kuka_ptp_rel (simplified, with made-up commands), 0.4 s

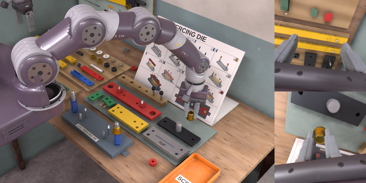R joints 20 64 26 47 0 43 -49, 541 -359 62, -1 0 -100, -49 87 0, 23. L joints 43 44 19 79 0 37 -43, 398 502 163, 0 0 -100, 0 100 0, 94. Torso joints 814. Base. Camera -303 -929 934, 56 56 -61, 71 -71 0

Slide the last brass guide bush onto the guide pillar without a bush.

R: PTP_REL {A1 -4.63, A2 -22.74, A3 11.19, A4 16.44, A5 0.01, A6 -4.87, A7 4.62}
R: GRIP(0.0)
L: PTP_REL {A1 -0.09, A2 0.03, A3 -0.37, A4 0.20, A5 -0.06, A6 0.16, A7 0.13}
SET_torso({t1 -1.5})
